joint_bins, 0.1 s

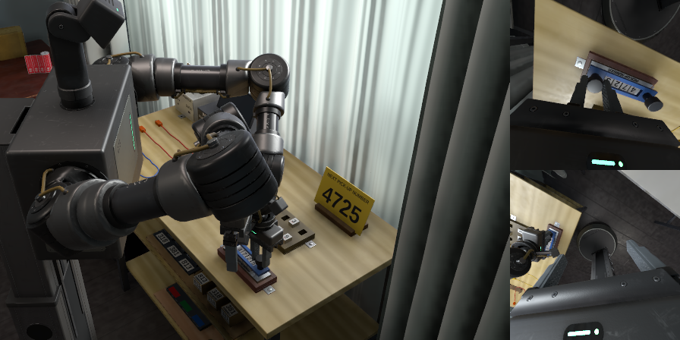R joints 125 27 -105 137 -68 22 -145, 372 -168 333, 0 0 -100, -25 -97 0, 110. L joints 94 1 -122 105 -58 -4 55, 425 44 84, 0 0 -100, -69 73 0, 27. Torso joints 803. Base. Camera 374 -1055 1164, 3 81 -59, 100 -3 0

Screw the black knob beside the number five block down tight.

126 128 127 129 128 126 129 255 130 125 122 128 135 128 87 54 131 128 128 128
